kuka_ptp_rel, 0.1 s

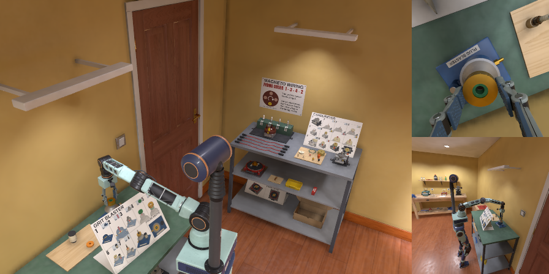R joints 1 73 -45 38 43 78 172, 710 -167 969, 3 -1 -100, 32 95 0, 56. Torso joints 429. Base. Camera -415 1130 2307, 32 -82 -48, -93 -37 1

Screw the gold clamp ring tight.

PTP_REL {A1 -1.22, A2 2.66, A3 -8.91, A4 -0.34, A5 8.85, A6 2.67, A7 0.15}
GRIP(46.7)
